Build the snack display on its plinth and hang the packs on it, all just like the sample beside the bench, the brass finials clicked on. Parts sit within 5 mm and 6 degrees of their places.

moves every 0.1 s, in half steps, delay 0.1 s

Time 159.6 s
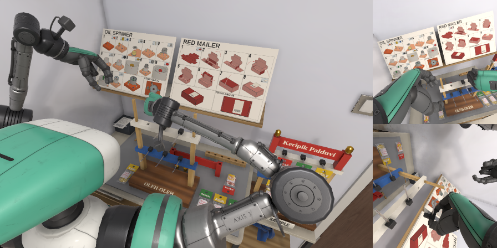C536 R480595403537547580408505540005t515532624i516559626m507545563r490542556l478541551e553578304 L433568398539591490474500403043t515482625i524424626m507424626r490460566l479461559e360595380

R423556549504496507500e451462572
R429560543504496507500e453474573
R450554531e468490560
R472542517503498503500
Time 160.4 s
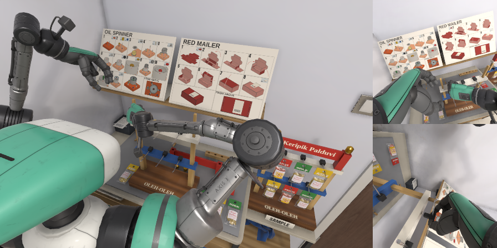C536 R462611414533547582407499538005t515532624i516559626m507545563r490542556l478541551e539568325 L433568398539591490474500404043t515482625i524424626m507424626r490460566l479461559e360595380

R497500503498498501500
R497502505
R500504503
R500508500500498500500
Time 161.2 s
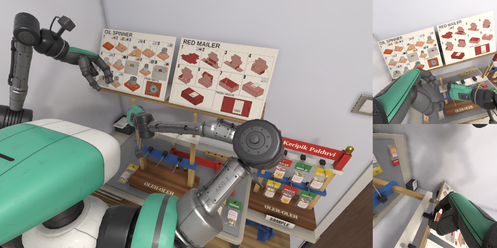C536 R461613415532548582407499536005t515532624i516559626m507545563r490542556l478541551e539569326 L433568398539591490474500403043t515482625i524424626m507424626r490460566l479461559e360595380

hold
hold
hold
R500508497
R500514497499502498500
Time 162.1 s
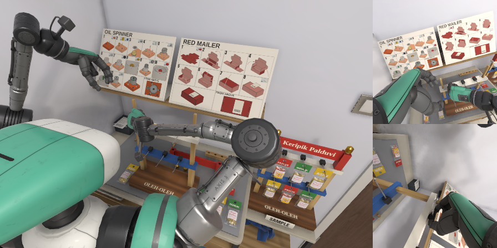C536 R461617415533548581407500537005t515532624i516559626m507545563r490542556l478541551e540570328 L433568398539591490474500403043t515482625i524424626m507424626r490460566l479461559e360595380

hold
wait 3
R500502500
hold
hold
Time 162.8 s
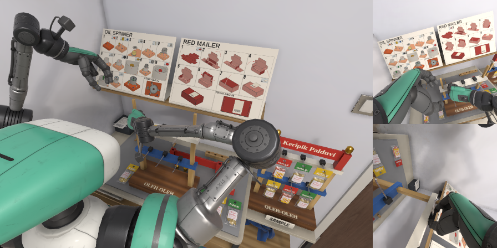C536 R461618415533548581407500537005t515532624i516559626m507545563r490542556l478541551e540571329 L433568398539591490474500403043t515482625i524424626m507424626r490460566l479461559e360595380

Rt502513496i502487495
Rt501505499i501495499
R500502500t500499500i500501500
Rt500499500i500501500
Rt500498500i500502500
Rt501498500i500502500
Rt500495500i499506500m500500502r500499501l500499501
Rt500496500i499507499m500499505r500497503l501498503
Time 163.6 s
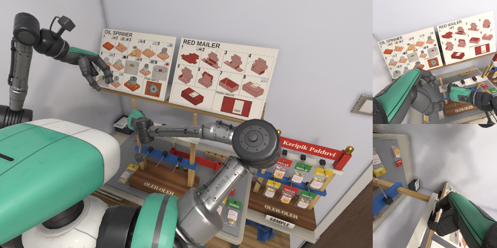C536 R461618415533548581407500537009t515529624i515562626m507545563r490542556l478541551e540571329 L433568398539591490474500403043t515482625i524424626m507424626r490460566l479461559e360595380

Ri499507499m500499504r500499506l500498505
Ri500503500m499499507r500500505
Ri500499500r500499503l500500502
Rm499500505r500500502l501500502
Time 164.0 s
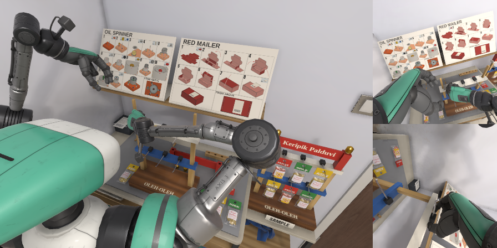C536 R461618415533548581407500537016t515525624i515569625m507543568r490540562l478539556e540571329 L433568398539591490474500403043t515482625i524424626m507424626r490460566l479461559e360595380

Rt501502500i501499500m500501503r500500504l501500504
Rt501507499i501495499m500501501r500501502l501500502
Rt501509498i501493498m500500497r500501498l500501498
Rr500500497l501500497
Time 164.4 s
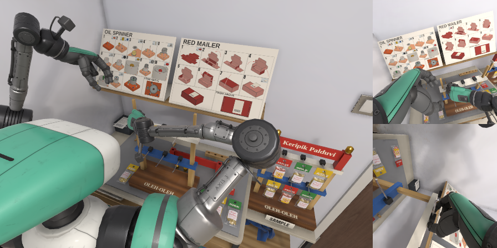C536 R461618415533548581407500537013t515527624i515568625m506544573r490540565l479539559e540571329 L433568398539591490474500403043t515482625i524424626m507424626r490460566l479461559e360595380

Rm500500497r500500497l501500497
R499498496t500502500i500499500m500500498l500500499 L499498498
R493490483t500501500i500500501m500500501r500501500l500501500 L496484495500506494500e489492494
R486480469t500499500i500501500r500500502l500500501 L492468491501512489500e474486486
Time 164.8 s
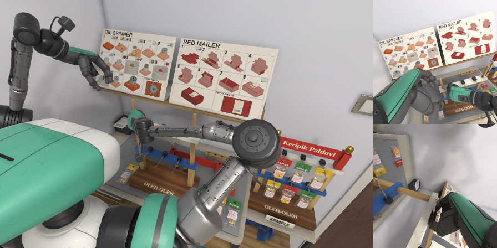C536 R461618414533548581407500537006t515532623i516563624m506544569r490540562l479540555e540571329 L433568398539591490474500404043t515482625i524424626m507424626r490460566l479461559e360595380

R482474458500502500500 L487456482503518482500e466488482
R484468458498506501500r500500501l500500501 L488450474503524476500e462492480
R501462489492514507500t500497501i500501501m500500502r500500501l500500502 L487452467503528473500e463496482
R521452521486522512500t500496501i499502501r500500502 L487458467503528473500
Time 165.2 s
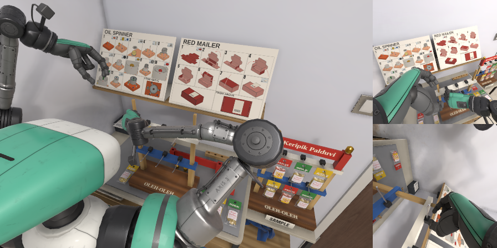C536 R458613406534548581408500539007t515531623i516564624m506543571r490540563l479540557e539567325 L431559395549586485462506408043t515482625i524424626m507424626r490460566l479461559e354592377

R542442533486528515500t500496501i499503501m500500502 L488468465503528476500
R556432528489530518500m500500502l500500501 L490476464503528476500
R567426516492530518500t500498500r500500501 L487482458506530476500
R571426502492530518500e520508474 L485490455507530478500
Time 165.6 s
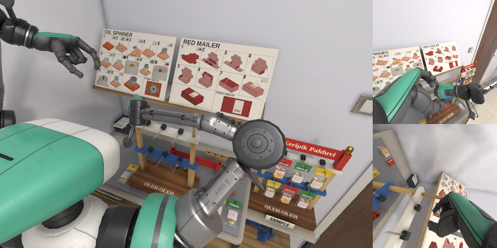C536 R466601411542560568417494556013t515527624i515567625m506543573r490540565l478540558e538565321 L429551386560576476445517418043t515482625i524424626m507424626r490460566l479461559e349596376

R573430489493530519500l501499501e523512472 L482500452508530479500
R576436484495530518500e523512469 L482508452508532479500
R578446480495530518500e522514467 L479522452510532481500
R580454476493530519500e522516467 L478536453514530483500
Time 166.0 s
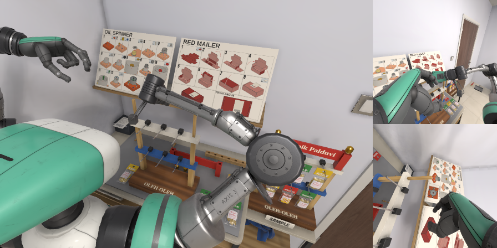C536 R482587409546570555433487573014t515526624i515567625m506543574r490540566l479539560e543568314 L425551376565568466432532434043t515482625i524424626m507424626r490460566l479461559e347606377

R581464471494530521500e525522468 L475558456517528486500
R583472467494530521500e526524469 L473578460519526489500
R584488466492530521500e526530472 L472594477519520494500
R584502466489528521500e529536475 L473600497517510501500
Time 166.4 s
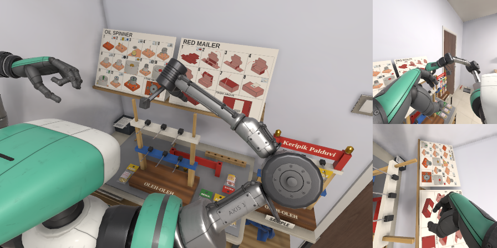C536 R500579402544579542453481586014t515526624i515567625m506543574r490540566l479539560e549573307 L420562366566564461426548453043t515482625i524424626m507424626r490460566l479461559e343624376

R584520469489528521500 L479602521515498508500
R490498506502496496500 L500500500500500500500
hold
R468492509502494493500
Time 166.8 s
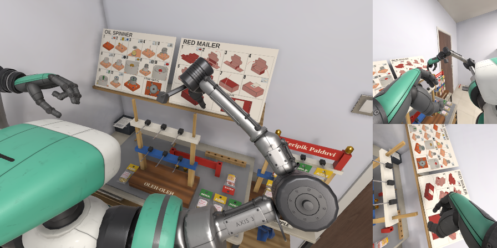C536 R512580397540585533465481592014t515526624i515567625m506543574r490540566l479539560e553578304 L418571365565566462424551459043t515482625i524424626m507424626r490460566l479461559e341633373

hold
R500500500
hold
B498496504
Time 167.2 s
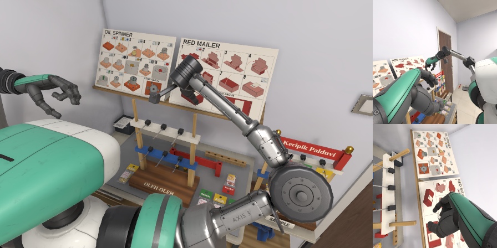C536 R508579399542584535462481591014t515526624i515567625m506543574r490540566l479539560e552576304 L417571365565566462425551458043t515482625i524424626m507424626r490460566l479461559e341633373

B495488510
L503498497 B492479518
B489472525
B486465530
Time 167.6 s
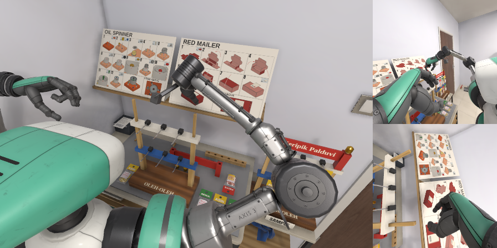C536 R508579399541584537459481589014t515526624i515567625m506543574r490540566l479539560e556576305 L419571362567565464426551455043t515482625i524424626m507424626r490460566l479461559e343633368

B485460534
B484458537
B484458538
B484459536
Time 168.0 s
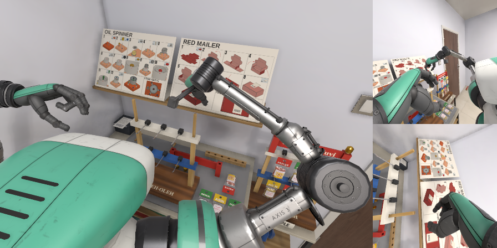C536 R515579397537584541450481584014t515526624i515567625m506543574r490540566l479539560e570576309 L431571351570566472431551448043t515482625i524424626m507424626r490460566l479461559e353633350

B486462533
B487468528
B490475522
B493483515
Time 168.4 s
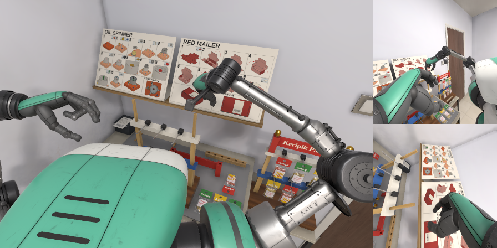C536 R521579396532584544442481579014t515526624i515567625m506543574r490540566l479539560e584576314 L441571342572566479436551442043t515482625i524424626m507424626r490460566l479461559e364633333

B497491508
hold
hold
hold
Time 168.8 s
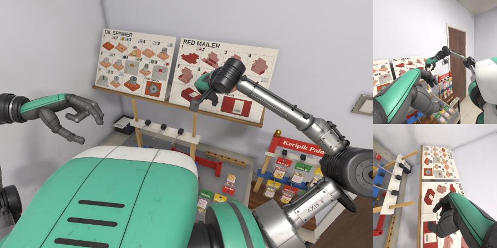C536 R522579396532584545440481578014t515526624i515567625m506543574r490540566l479539560e588576316 L443571341573566480438551440043t515482625i524424626m507424626r490460566l479461559e367633328

hold
hold
hold
hold
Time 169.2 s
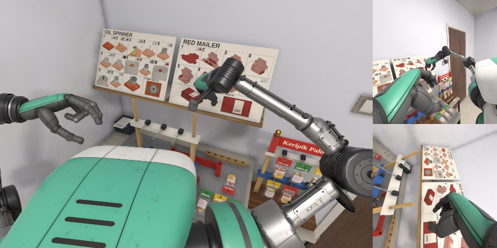C536 R522579396532584545440481578014t515526624i515567625m506543574r490540566l479539560e588576316 L443571341573566480438551440043t515482625i524424626m507424626r490460566l479461559e367633329

hold
hold
hold
Rt500498501i500504501m500500502
Rt500488502i500514502m499501515
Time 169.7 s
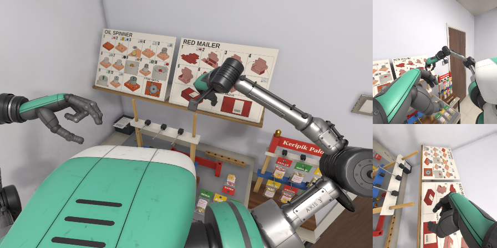C536 R521579396532584545440481578014t515526624i515567625m506543574r490540566l479539560e588576316 L442571341573566480438551440043t515482625i524424626m507424626r490460566l479461559e367633329

Rt500475502i504527502m498518538
Rt500468499i504528499m499549547
Rt500473497i507523497m499559534
Ri506512497m502541513
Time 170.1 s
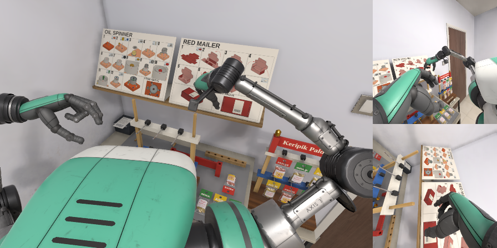C536 R522579396532584545440481578059t515503626i518594627m504560613r490540566l479539560e588576316 L443571341573566480438551440043t515482625i524424626m507424626r490460566l479461559e367633329

Rm502522501
hold
hold
R498494491497506505500t500505501i500499500m500500499
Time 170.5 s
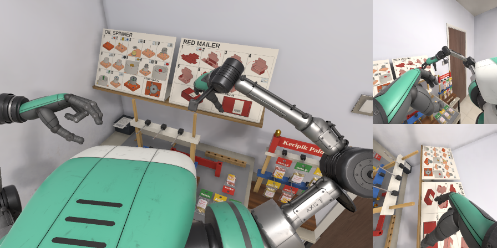C536 R522579396532584545440481578096t515488623i524606624m506605626r490540566l479539560e588576316 L443571341573566480438551440043t515482625i524424626m507424626r490460566l479461559e367633329

R497488481495512512500t500511501i500493501m500493499
R498490473492518518500t500515501i500488501m500488500
R501498467489522523500t500513500i500486500m500487500
R505506469487524525500t500512500i500488500m500487500
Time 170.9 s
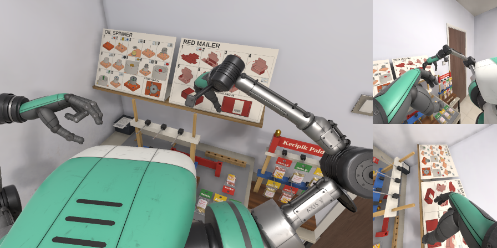C536 R521578392528588539448479583085t515499624i524598625m506599625r490540566l479539560e587575315 L443571341573566480438551440043t515482625i524424626m507424626r490460566l479461559e367633329

R510514472487524525500t500513500i500489500m500488500
R514522480486526526500t500515500i500487500m500488500
R515528484486526526500t500513500i500488500m500488500
R518536490484526524500t500510500i500488500m500488500
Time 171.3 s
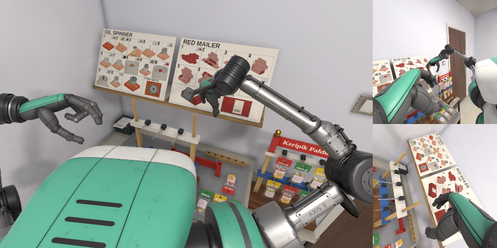C536 R522581386516595526469480593053t515515624i524582625m506583625r490540566l479539560e589576313 L443571341573566480438551440043t515482625i524424626m507424626r490460566l479461559e367633329

R519542497486526523500t500502500i500495500m500489500
R521550503487526525500t500502500i500495500m500495500
R524558509487524525500t500499500i500499500m500501500
R527566516487524525500t500505499i500496499m500499499r500500499l500500499
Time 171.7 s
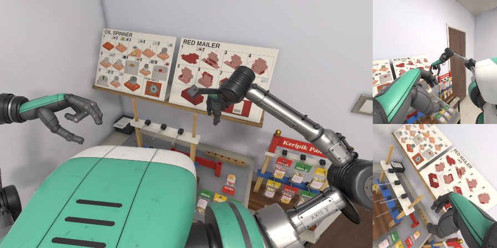C536 R526591385501599514491486599034t515522624i524572625m506570625r490540566l479539560e593582313 L442571341573566480438551440043t515482625i524424626m507424626r490460566l479461559e367633329

R528574523487526525500t500501500i500498500m500497500r499500500l500501500
R528584532486526523500t500503500i500498500m500498500r499500500
R527592540487526522500t501509498i499496499m500496499r500500498l500501498
R525594547489524521500t500502500i500499500m500499500r501500500l500499500
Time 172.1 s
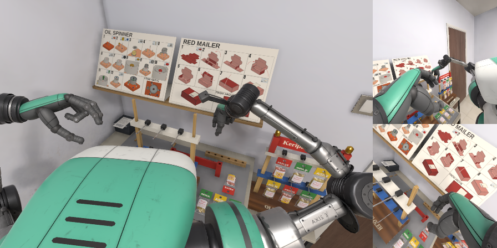C536 R531607389484599505511496599029t515525624i524569625m506569625r490540566l479539559e598593314 L443571341573566480438551440043t515482625i524424626m507424626r490460566l479461559e367633329

R522596550492520518500t500498500i500501500l500499501
R518596554495518515500m500501501l500500501e506536510
R513594555496516514500e502526514
R508594557498514510500
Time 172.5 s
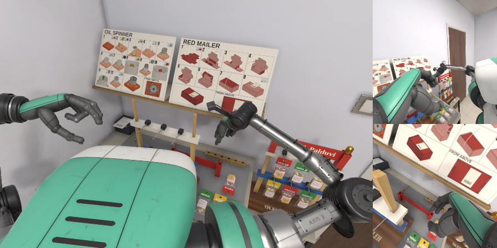C536 R535628400471596502527506596027t515526624i524568625m506568625r491540566l478539560e600602315 L443571341573566480438551440043t515482625i524424626m507424626r490460566l479461559e367633329

R502592560501512507500
R495592561502510506500
R489590560504506502500
R478588559507504499500
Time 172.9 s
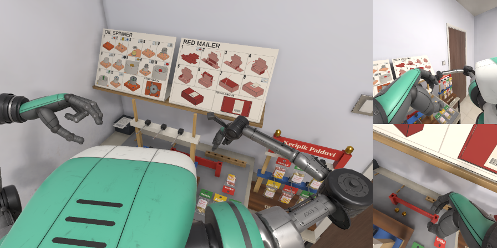C536 R536648413465593504535510593028t515525624i524569625m506568625r491540566l478539559e598601321 L443571341573566480438551440043t515482625i524424626m507424626r490460566l479461559e367633329

R468586557509504498500
R458586550512502495500e453490573
R452582539513498494500
R459568523509498498500
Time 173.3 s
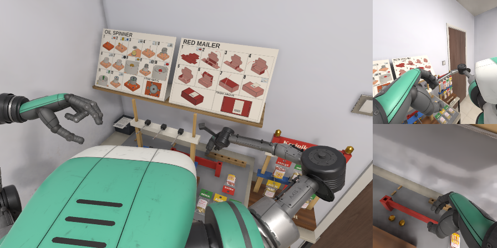C536 R530668426467594509537504593028t515525624i524569625m506568625r491540566l478539559e589596335 L443571341573566480438551440043t515482625i524424626m507424626r490460566l479461559e367633328

R472548511506500500500
R486524505
R496506501
hold
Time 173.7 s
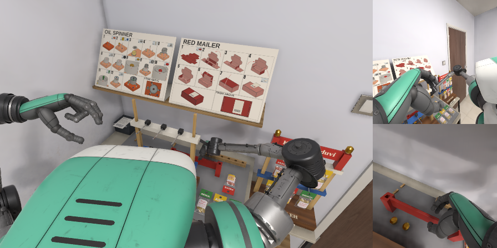C536 R524679429468594513537500593028t515525624i524569625m506568625r491540566l478539559e583598344 L442571341573566480438551440043t515482625i524424626m507424626r490460566l479461559e367633328

hold
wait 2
R500498500
R502498499500502500500
R502498499
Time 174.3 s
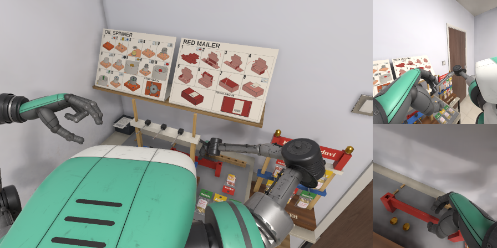C536 R524679429468594513537500593028t515525624i524569625m506568625r491540566l478539559e583598344 L443571341573566480438551440043t515482625i524424626m507424626r490460566l479461559e367633328

hold
hold
R504512505
R507526508e491502511
R507534508502500499500e485494513
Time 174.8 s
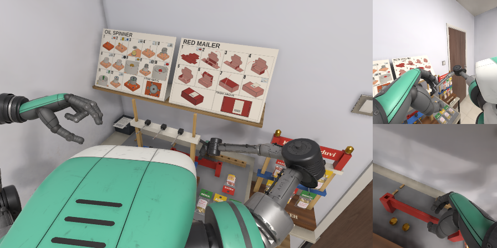C536 R524680429468594514538500593028t515525624i524569625m506568625r491540566l478539559e583598344 L443571341573566480438551440043t515482625i524424626m507424626r490460566l479461559e367633328

R504534505e488502513
R503530503e494512511
R500522500e498512507
R500514497e498508504
